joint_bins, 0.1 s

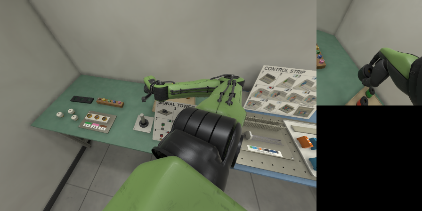R joints -22 71 135 -73 83, 444 -397 258, 36 -22 -91, 79 -44 42, 29, tips 16 16 124, 16 75 126, 6 45 63, -10 43 56. Torso joints 749. Base. Head -52 54. Camera 95 -58 734, 36 -46 -81, -79 -61 0

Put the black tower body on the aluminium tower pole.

130 109 133 127 111 36 128 128 128 128 128 128 128 128 128 128 128 128 128 128 128 128 128 128
